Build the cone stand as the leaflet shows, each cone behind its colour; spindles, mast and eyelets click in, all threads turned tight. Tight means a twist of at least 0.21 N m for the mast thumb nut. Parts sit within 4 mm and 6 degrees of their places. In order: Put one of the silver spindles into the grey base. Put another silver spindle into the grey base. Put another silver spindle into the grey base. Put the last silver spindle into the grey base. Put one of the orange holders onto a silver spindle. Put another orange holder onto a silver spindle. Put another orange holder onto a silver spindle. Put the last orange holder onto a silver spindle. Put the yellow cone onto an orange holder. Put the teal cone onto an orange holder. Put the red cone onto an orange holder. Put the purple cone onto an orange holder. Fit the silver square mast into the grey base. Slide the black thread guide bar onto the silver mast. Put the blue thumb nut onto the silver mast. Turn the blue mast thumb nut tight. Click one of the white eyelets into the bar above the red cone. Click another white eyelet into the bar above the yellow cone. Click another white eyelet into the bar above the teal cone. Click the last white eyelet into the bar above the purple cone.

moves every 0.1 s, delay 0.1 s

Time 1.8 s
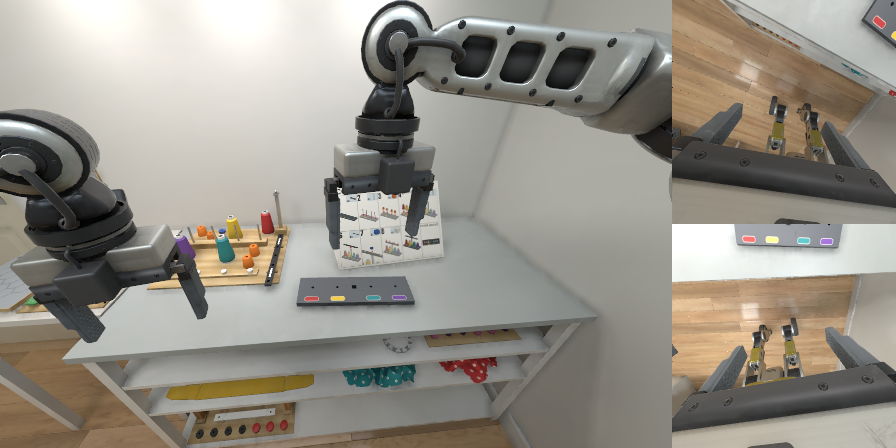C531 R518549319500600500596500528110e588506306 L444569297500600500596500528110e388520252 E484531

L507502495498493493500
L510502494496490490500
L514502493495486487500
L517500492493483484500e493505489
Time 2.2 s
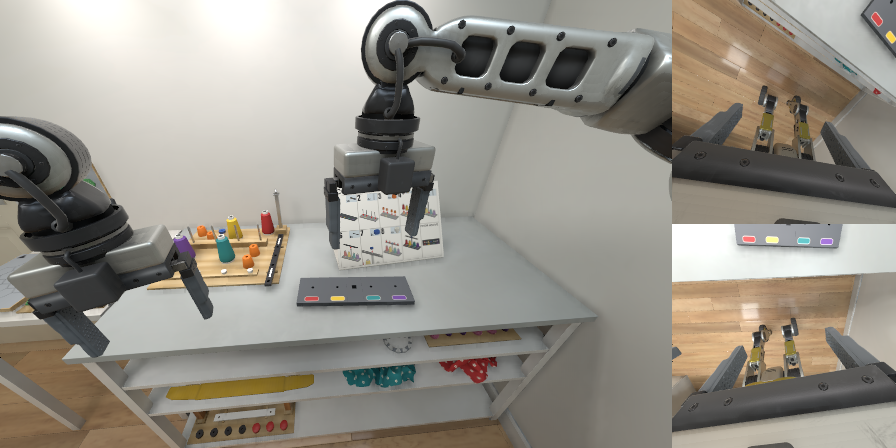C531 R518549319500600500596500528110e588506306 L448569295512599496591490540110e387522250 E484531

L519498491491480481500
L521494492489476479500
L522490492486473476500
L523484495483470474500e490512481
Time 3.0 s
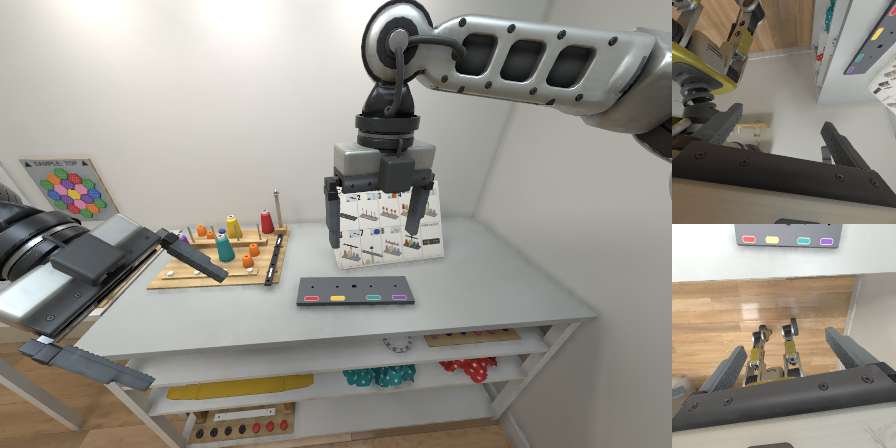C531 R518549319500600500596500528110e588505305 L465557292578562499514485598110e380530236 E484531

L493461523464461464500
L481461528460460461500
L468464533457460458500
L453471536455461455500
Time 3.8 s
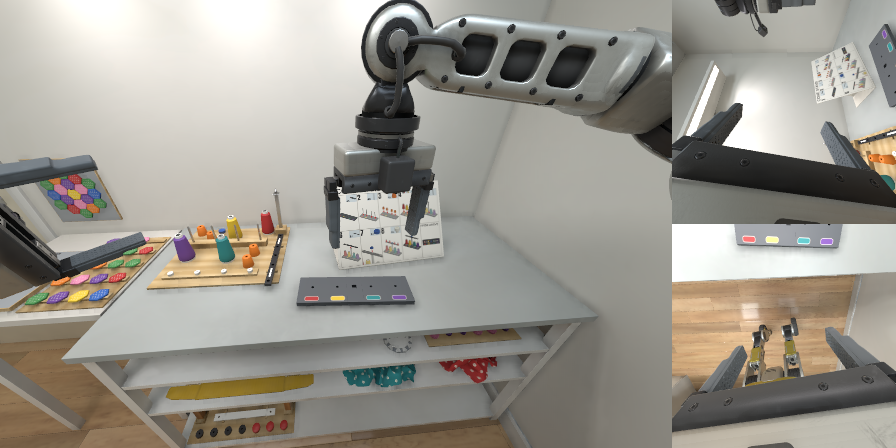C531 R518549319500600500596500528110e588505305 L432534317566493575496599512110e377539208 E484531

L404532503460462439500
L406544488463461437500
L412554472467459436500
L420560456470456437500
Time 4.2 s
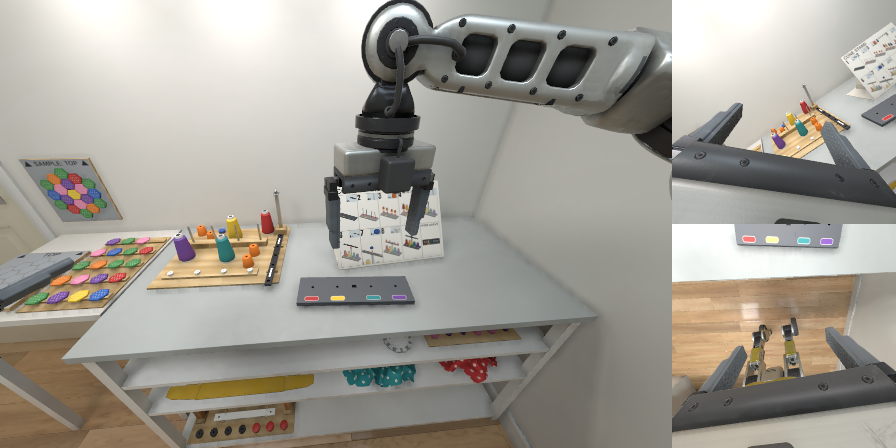C531 R518549319500600500596500528110e588505306 L387553313505515599588546489110e382538187 E484531

L428561441473454441500e518489466
L437555431476453449500
L446542428480455460500
L454528430483459471500e515495479
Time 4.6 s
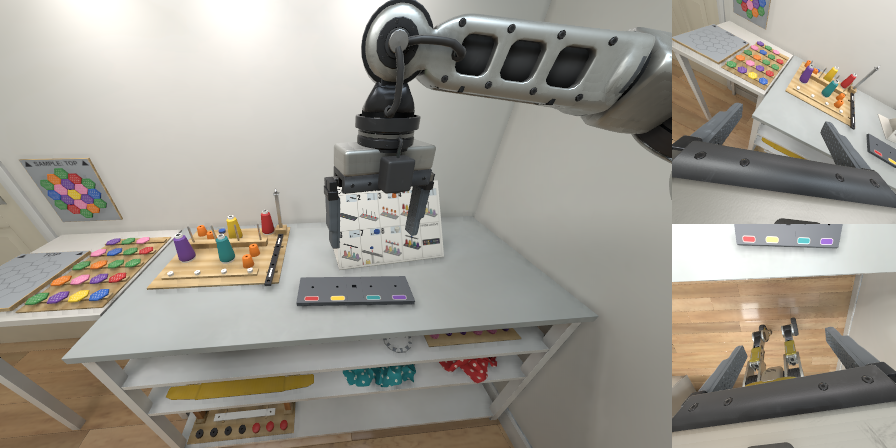C531 R518549319500600500596500528110e588505306 L362574289473553580589483542110e388534176 E484531

L461517432484465479500e514498481
L469509434485469483500e512500485
L477505436486472484500e511500487
L485502438488474485500e511500488
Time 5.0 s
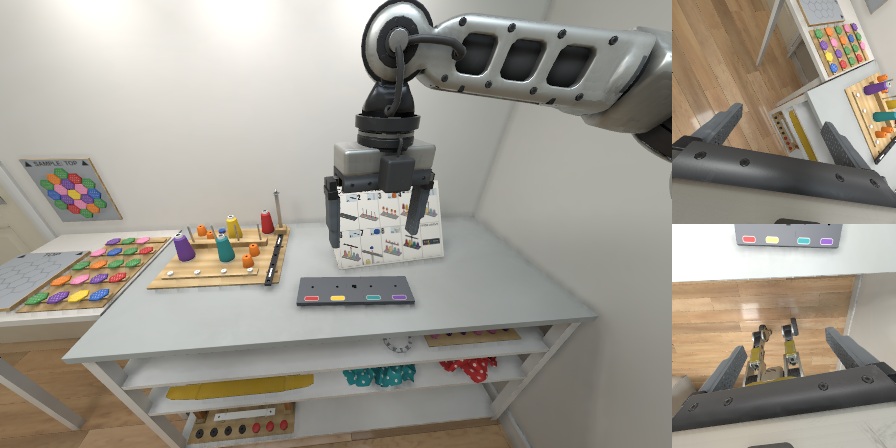C531 R518549319500600500596500528110e588505306 L346581256461581543543475587110e396533166 E484531

L493500441489477485500e511502488
L500498445490479485500e511503488
R500500500 L505497450491481486500e510502490
L508497455492483486500e509503491
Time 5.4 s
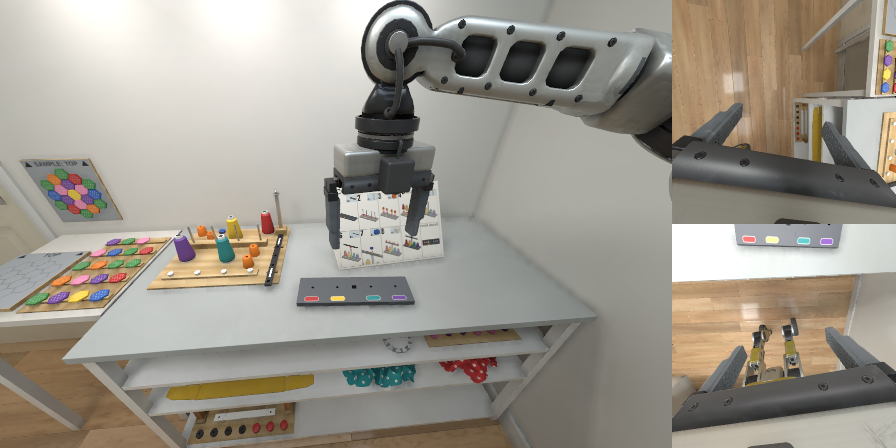C531 R518549319500600500596500528110e588506306 L345582234469593521512481598110e399533162 E484531

L511496459493484487500e508502493
L513495464494486488500e508502493
L514495469495489489500e507503494
L513495474496491490500e506502495
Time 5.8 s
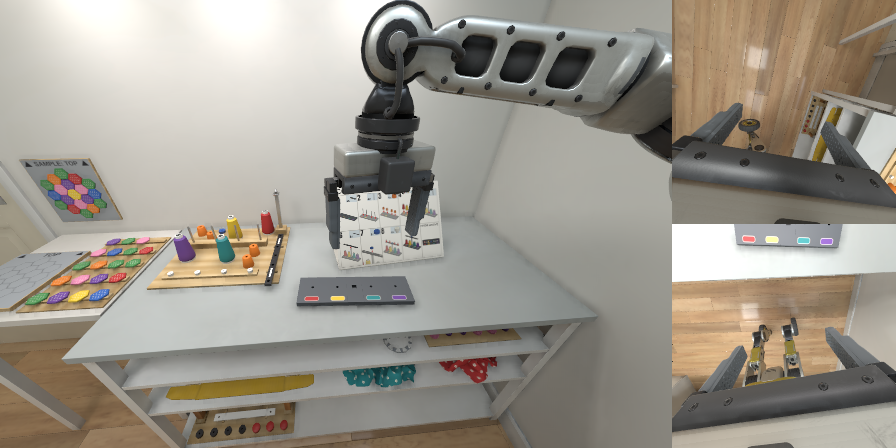C531 R518549319500600500596500528110e588505306 L351580216486599506485492599110e404535157 E484531

L512496477496492491500e505501496
L510495482497493492500e504500497
L509496486498495494500e503501498
L507498490498497496500
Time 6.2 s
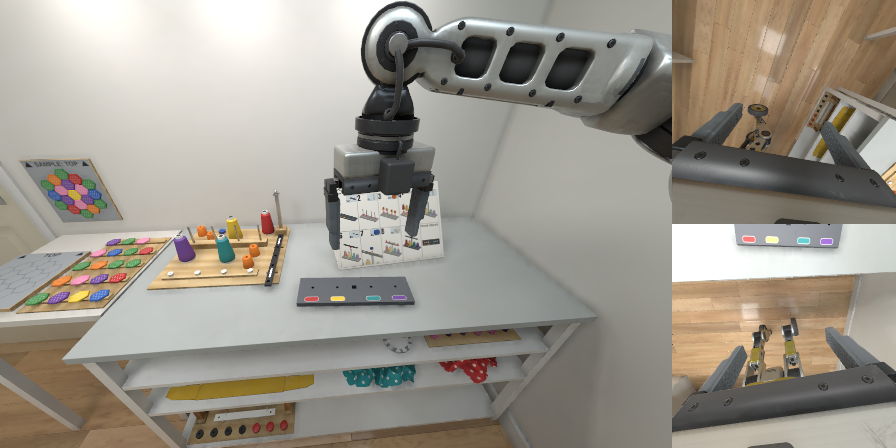C531 R518549319500600500596500528110e588505306 L356578208497600502475498597110e406535156 E484531

L504498494499498498500
hold
hold
hold
B504500494
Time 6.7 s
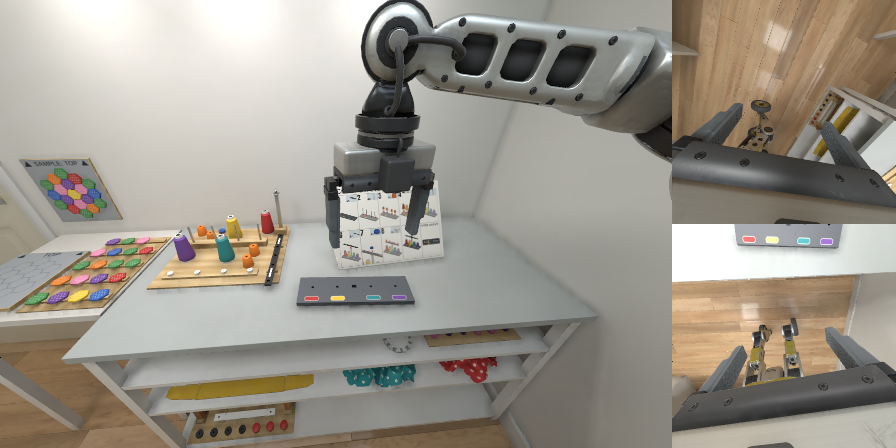C531 R518549319500600500596500528110e588505306 L357577206500600500472500596110e407535155 E484531

B514500482
L500500502 B528499466
B540498451
R501501503 L500500504 B548497439
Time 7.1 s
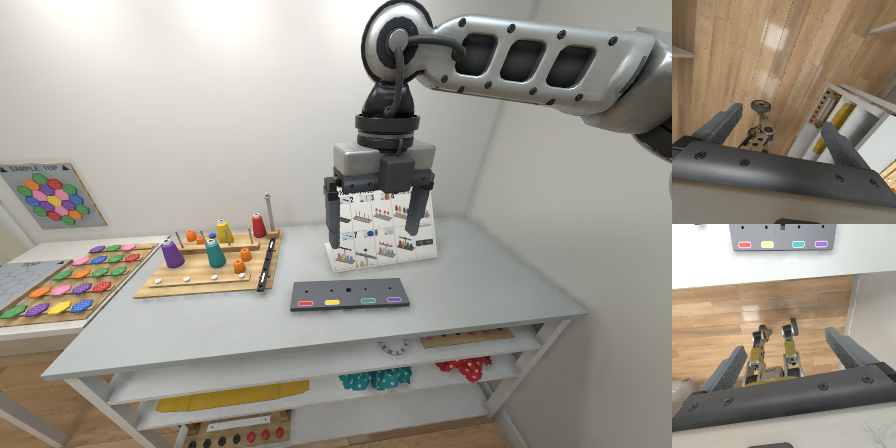C531 R518549319500600500596500528110e590505307 L357577206500600501472499596110e405535160 E484531

L500500502 B553497432
L500500501 B555497430
B554497432
B549497438
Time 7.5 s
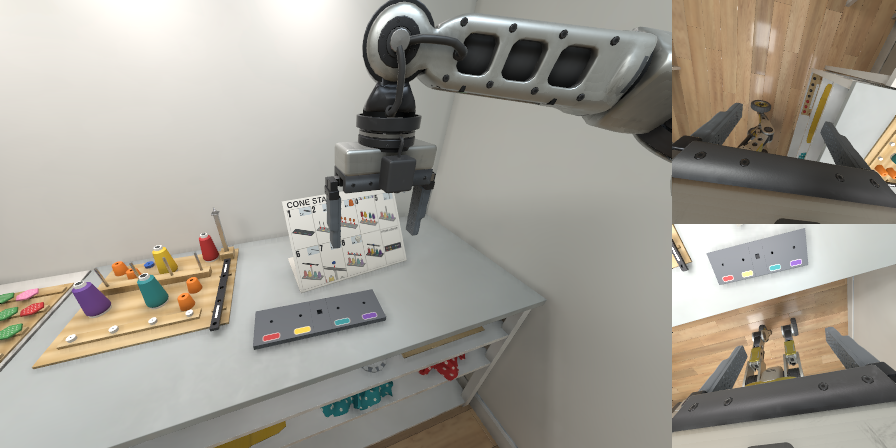C531 R519549319500600500596500528110e590505306 L357577207500600500472500596110e405535161 E484531

R501500499 L501499499500500500500 B541498448
B530498461
B517499477
R500499498 L500500497 B506500491
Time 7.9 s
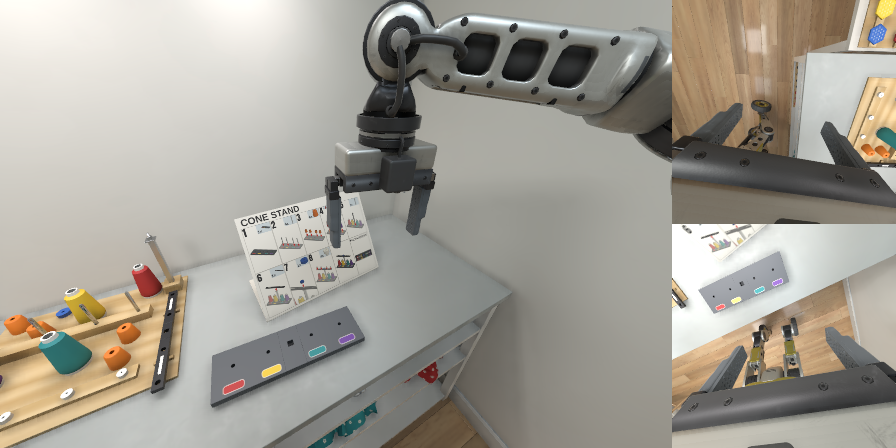C531 R519549319500600500596500528110e589505305 L357577206500600500472500596110e406535156 E484531

R499499498 L500500496 B500500494
B498500488
B499500479
L501500502 B500500471
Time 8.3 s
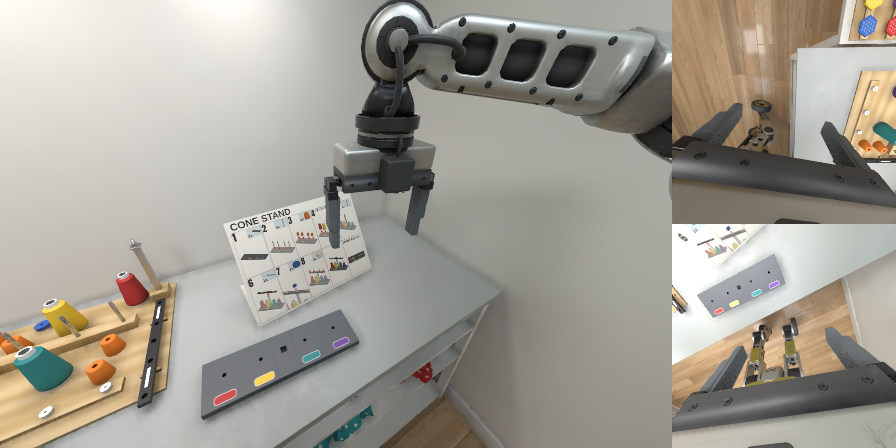C531 R518549319500600500596500528110e589505305 L357577206500600500472500596110e407535156 E484531

R501500500 B501500463
L500500501 B500500456
B500500449
B500500443
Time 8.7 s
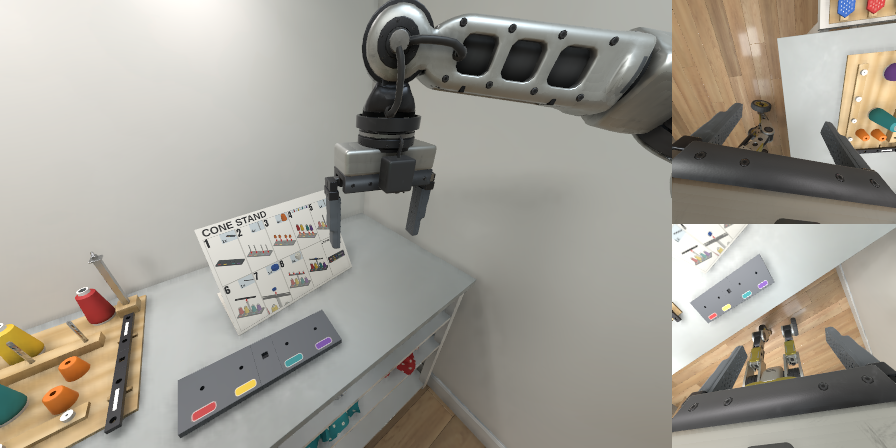C531 R518549319500600500596500528110e589505305 L357577206500600500472500596110e407535155 E484531

B500500437
L500500501 B499500432
B499500428
R501500500 B499500424
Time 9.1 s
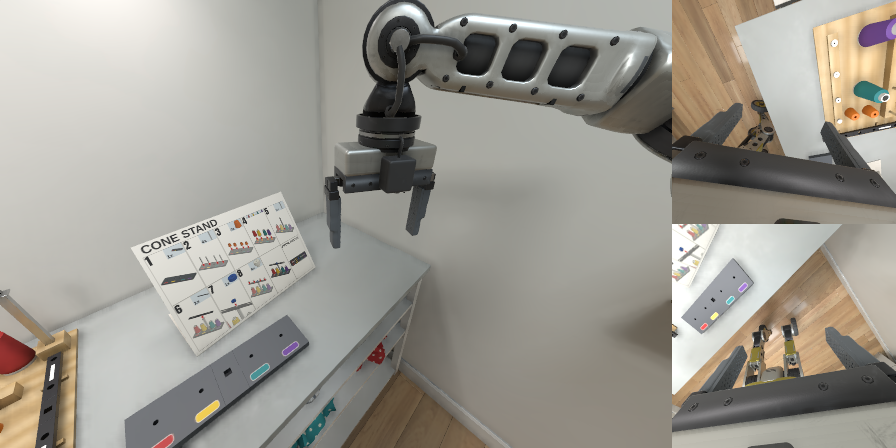C531 R518549319500600500596500528110e591505303 L357577207500600500472500596110e405535158 E484531

B500500421
B500500419
B499500417
L500500500 B499500416
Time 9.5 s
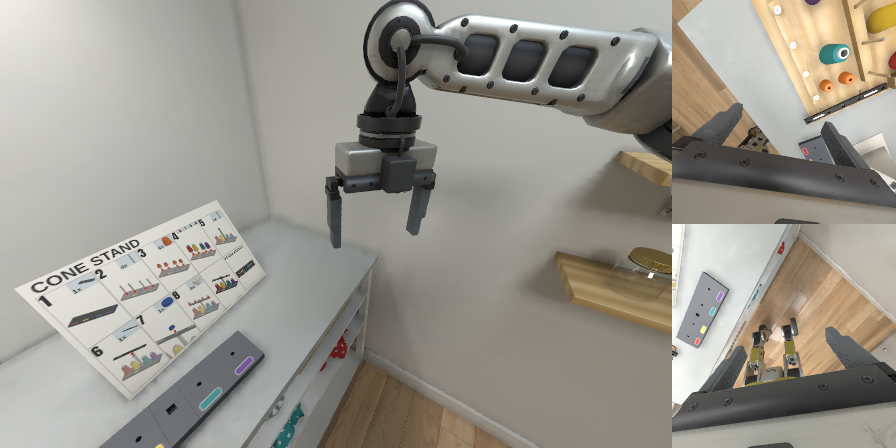C531 R519549319500600500596500528110e591506303 L357577207500600500472500596110e405535159 E484531

B499500416
B499501417
B499500418
B500500420
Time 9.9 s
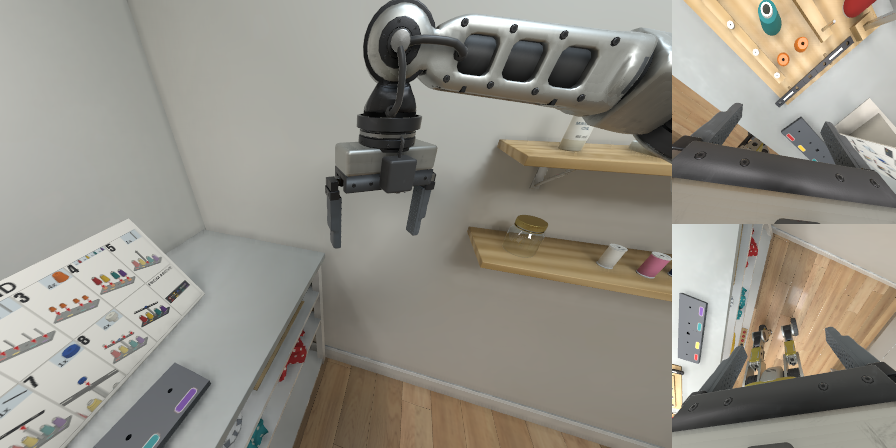C531 R519549319500600500596500528110e591506303 L357577207500600500472500596110e405535159 E484531

B500500423
B500500427
B499500432
B499500437
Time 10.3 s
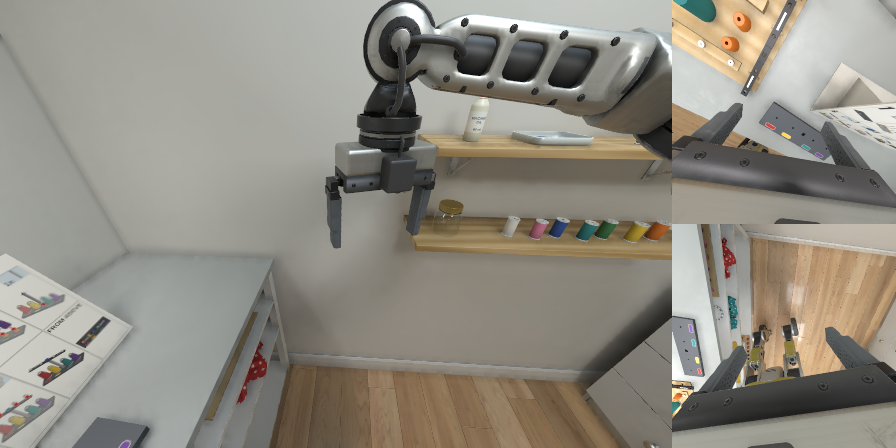C531 R519549319500600500596500528110e589506305 L357577207500600500472500596110e407535156 E484531

B499500442
B500500448
R499500500 L500500499 B500500454
B500500462
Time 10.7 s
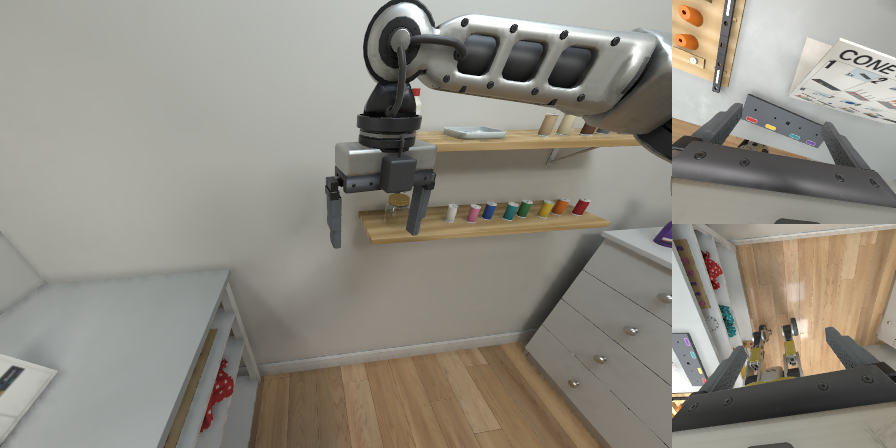C531 R519549319500600500596500528110e589506305 L357577207500600500472500596110e407535156 E484531

B500500469
B500500477
B500500484
R499500500 L500500499
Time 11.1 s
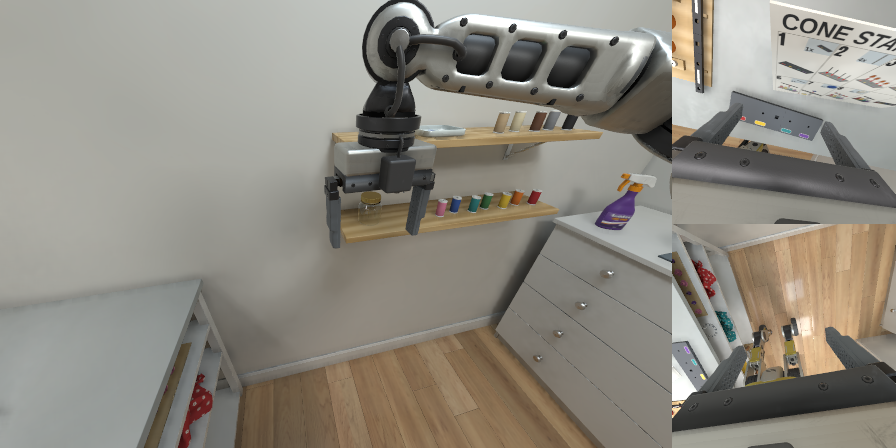C531 R518549319500600500596500528110e588505305 L357577206500600500472500596110e407535155 E484531

hold
hold
hold
hold
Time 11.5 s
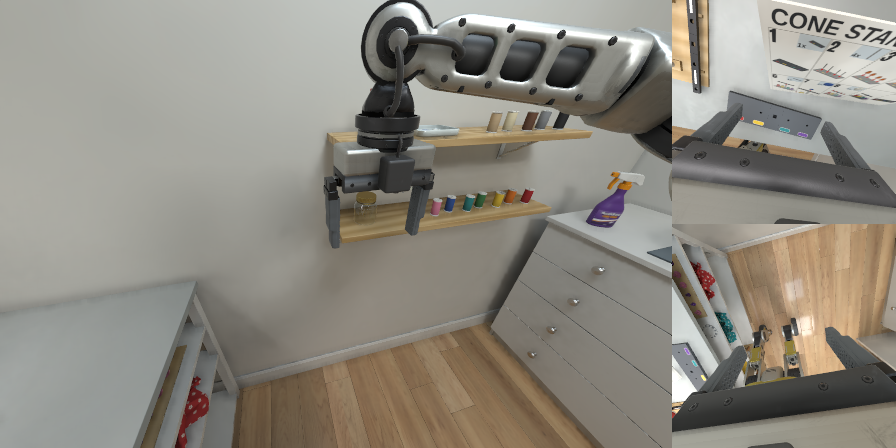C531 R518549319500600500596500528110e588505306 L357577206500600500472500596110e407535155 E484531

E503500
E520502
E549506
E583510
E613513
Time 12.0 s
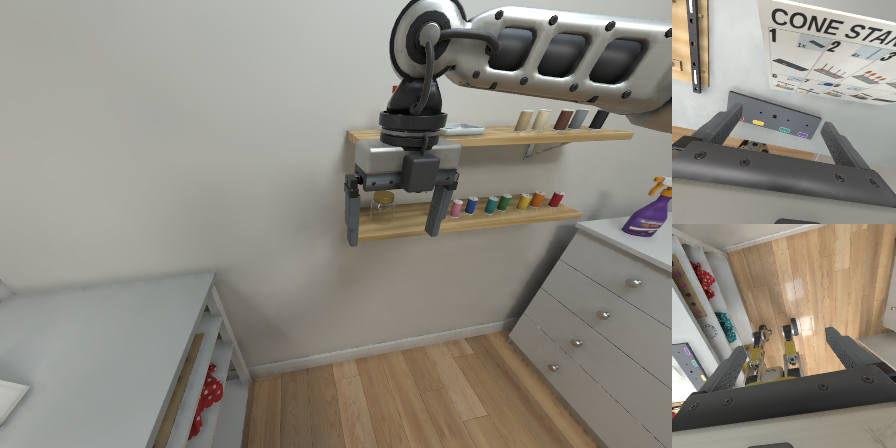C532 R533548316500600500599500512110e600505291 L356576231500600500489500599110e396534172 E494532

E635515
E646516
E643516
E629515
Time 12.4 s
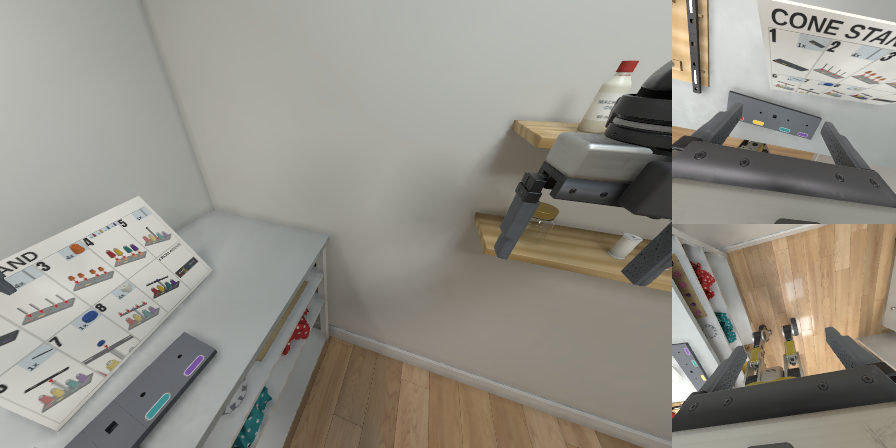C536 R577547286500600500589500454110e618504227 L382575314500600500546500589110e383533243 E528535

E603512
E568508
hold
hold
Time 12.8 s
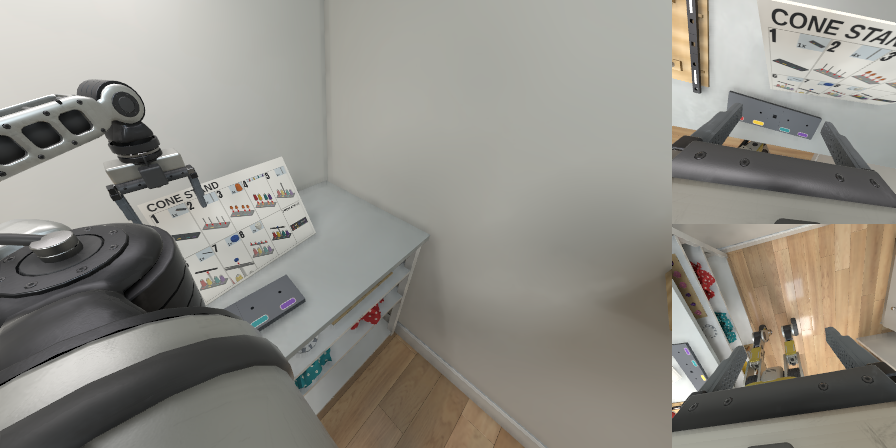C538 R592546257500600500567500425110e610503188 L420574352500600500575500567110e396532285 E549538

hold
hold
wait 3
B497500500
B488500500
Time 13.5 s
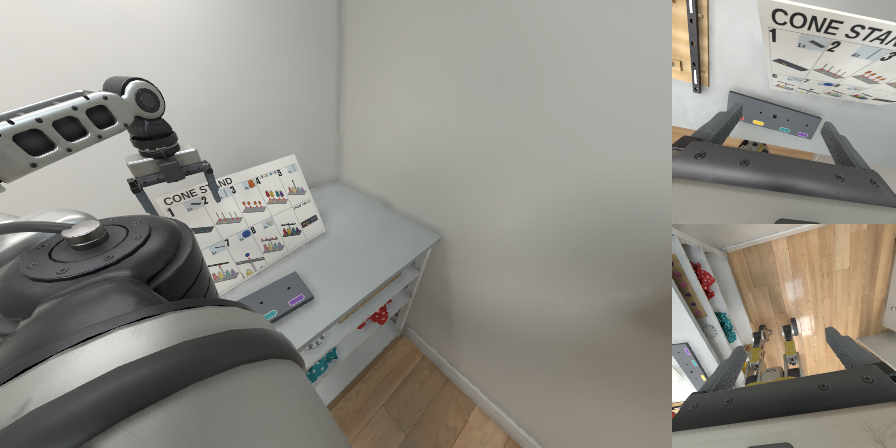C538 R593546255500600500565500424110e610503186 L422574354500600500576500565110e397532287 E549538

B476500499
B464500498
B454500497
B446500497
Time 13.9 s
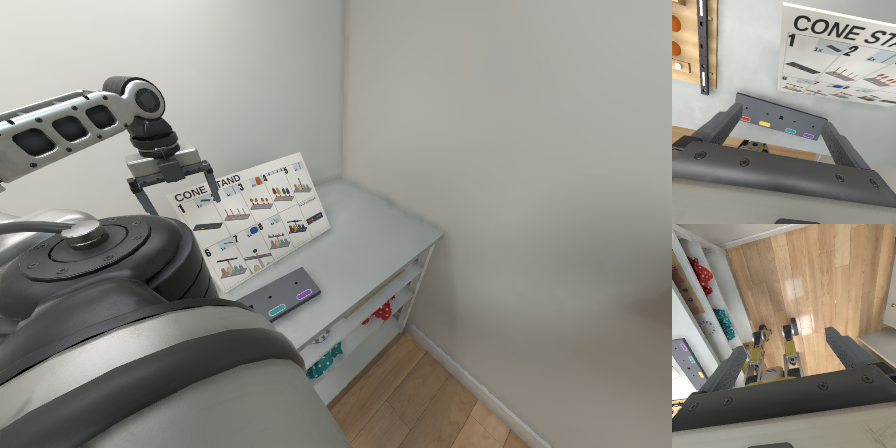C538 R593546255500600500566500424110e607503184 L422574354500600500576500565110e395532285 E549538

B440500497
B436500497
B434501496
B434501496
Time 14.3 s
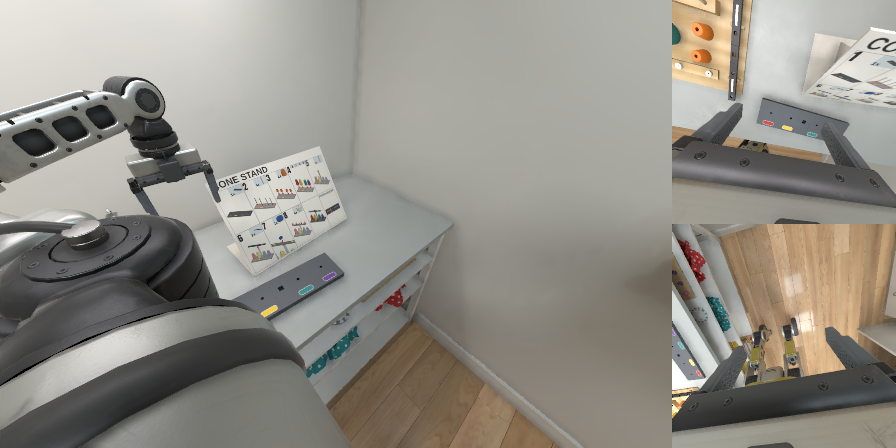C538 R593546255500600500565500424110e607503183 L422574354500600500576500565110e395532285 E549538

B437500497
B443500497
B450500497
B459500498
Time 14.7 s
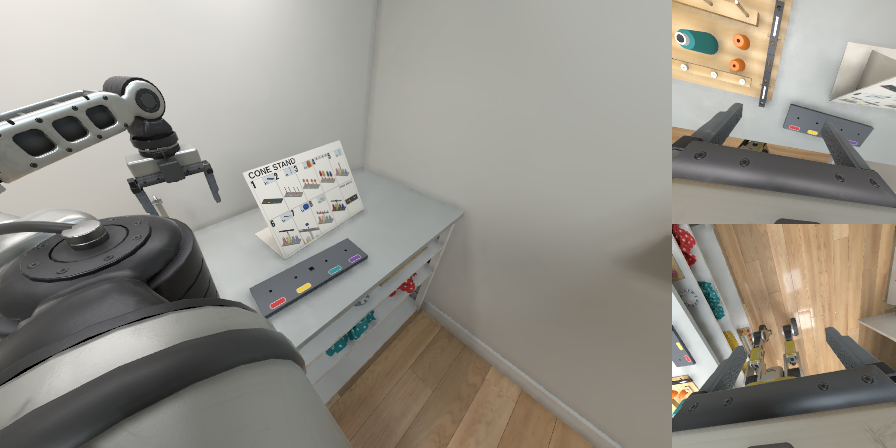C538 R593546255500600500565500424110e610503186 L423574354500600500576500565110e398532287 E549538

B469500499
B481500499
hold
hold
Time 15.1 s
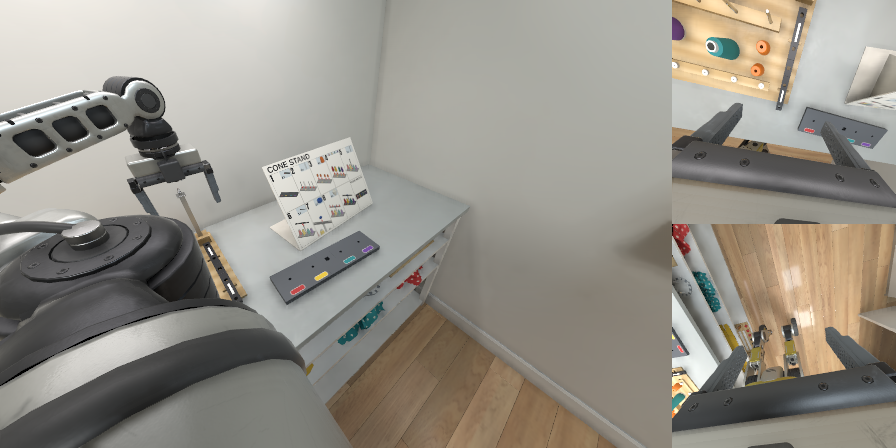C538 R593546255500600500565500424110e610503186 L423574354500600501576499565110e398532288 E549538

hold
hold
hold
hold
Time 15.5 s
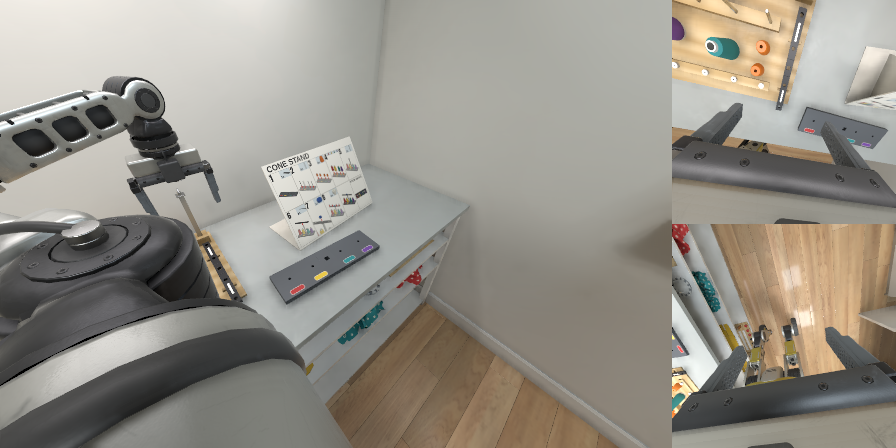C538 R593546255500600500565500424110e610503186 L423574354500600500576500565110e397532287 E549538

hold
L492505500500500500460
L482510501500500500460
L471516502500500500460
